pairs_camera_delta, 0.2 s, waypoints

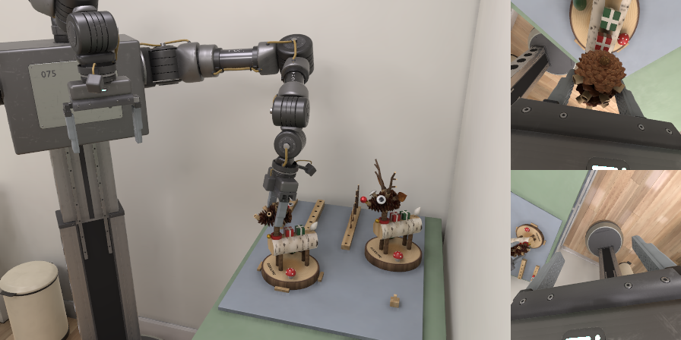R -291 -57 957, 2 92 38, -90 18 -40, 110. L 51 123 1294, -18 93 33, 28 36 -89, 61. Base. Camera 1662, -2 -92 -38

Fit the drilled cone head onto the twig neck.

R: position x=+0 y=+0 z=+0 | L: position x=+0 y=+0 z=+0 rotation rx=+0.2 ry=+0.1 rz=-0.5 grip=-8 | base forward=+0 left=+0 turn_left=+0.0
